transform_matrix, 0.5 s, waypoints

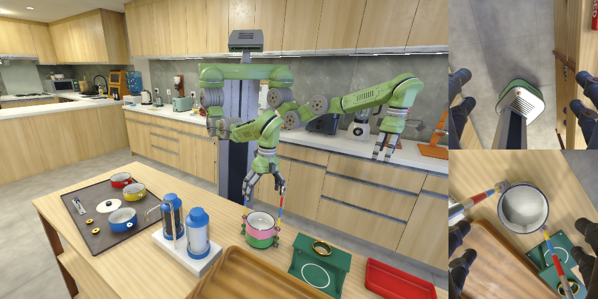R 628 -69 221, 1 0 -100, -13 99 0, 115, tips 19 -66 147, 18 65 147, -18 65 147, -18 -66 147. L 599 428 334, 0 0 -100, 60 -80 0, 115, tips 19 66 147, 18 -65 147, -18 -65 147, -18 65 147. Base. Camera 1241 -318 642, -92 15 -37, 16 99 1
right matrix: -0.992 -0.127 0.007 0.628 -0.127 0.992 0.001 -0.069 -0.007 0.000 -1.000 0.221; gripper: 0.115; thumb: 0.019 -0.066 0.147; index: 0.018 0.065 0.147; middle: -0.018 0.065 0.147; ring: -0.018 -0.066 0.147
left matrix: 0.803 0.595 0.000 0.599 0.595 -0.803 -0.002 0.428 -0.001 0.002 -1.000 0.334; gripper: 0.115; thumb: 0.019 0.066 0.147; index: 0.018 -0.065 0.147; middle: -0.018 -0.065 0.147; ring: -0.018 0.065 0.147
base: 0.000 0.000 0.000

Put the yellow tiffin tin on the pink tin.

right matrix: -0.992 -0.127 0.000 0.633 -0.127 0.992 -0.001 -0.095 0.000 -0.001 -1.000 0.326; thumb: 0.018 -0.066 0.147; index: 0.018 0.066 0.147; middle: -0.018 0.066 0.147
left matrix: 0.803 0.595 0.000 0.599 0.595 -0.803 -0.003 0.428 -0.001 0.002 -1.000 0.334; ring: -0.018 0.065 0.146
